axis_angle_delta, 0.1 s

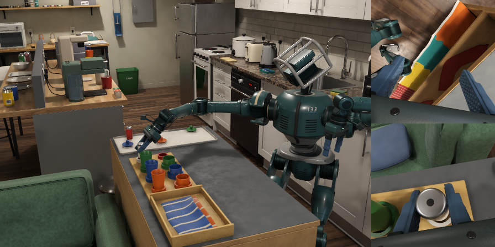R 545 -651 75, 54 -45 -71, -64 -77 1, 33. L 388 204 164, 6 -10 -99, 93 -34 9, 80. Base. Camera 1986 420 811, -82 -46 -32, -48 88 -2

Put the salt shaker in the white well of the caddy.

right position: 0.0 0.0 -0.3; gripper: 2.8
left position: 0.0 0.0 0.0
base: 0.0 0.0 0.0
